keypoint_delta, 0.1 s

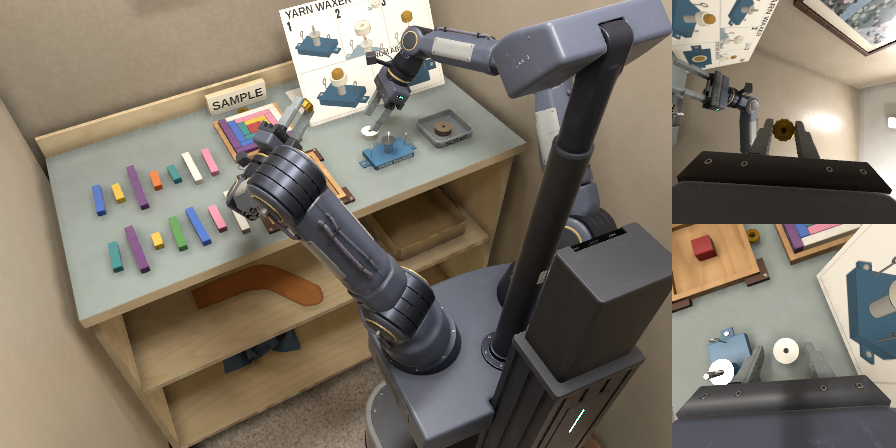R 52 837 1147, -50 86 -10, -20 -1 98, 57. L -101 663 953, 50 -42 76, -42 -88 -22, 30. Camera 1742, -4 73 68, 100 5 0

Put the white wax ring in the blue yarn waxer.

R500510501 L500500500504509502496491498
